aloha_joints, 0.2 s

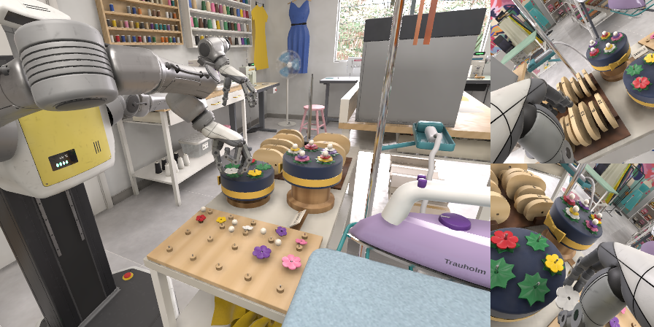R joints 105 22 -83 96 -112 73 -96, 521 166 144, -1 -1 -100, 95 31 -1, 34, tips 14 24 134, 26 74 136, 7 75 135, -12 46 60. L joints -10 78 50 114 -94 96 -168, 403 502 270, 0 0 -100, -100 0 0, 104, tips 9 10 133, 25 -112 135, 6 -113 135, -11 -113 131. Torso joints 581. Base. Camera 831 -468 452, -36 85 -38, 93 37 -5
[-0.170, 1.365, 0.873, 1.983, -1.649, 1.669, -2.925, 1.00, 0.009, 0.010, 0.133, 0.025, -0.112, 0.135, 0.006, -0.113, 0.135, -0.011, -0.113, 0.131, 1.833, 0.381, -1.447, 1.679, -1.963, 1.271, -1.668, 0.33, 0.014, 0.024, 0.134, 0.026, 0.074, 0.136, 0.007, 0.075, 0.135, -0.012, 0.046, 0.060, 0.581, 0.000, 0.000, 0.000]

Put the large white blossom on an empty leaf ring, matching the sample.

[-0.170, 1.364, 0.874, 1.983, -1.648, 1.669, -2.924, 1.00, 0.009, 0.010, 0.133, 0.025, -0.112, 0.135, 0.006, -0.113, 0.135, -0.011, -0.113, 0.131, 1.866, 0.271, -1.420, 1.603, -1.951, 1.274, -1.671, 0.19, 0.015, 0.037, 0.132, 0.025, 0.066, 0.134, 0.007, 0.071, 0.134, -0.012, 0.046, 0.060, 0.581, 0.000, 0.000, 0.000]
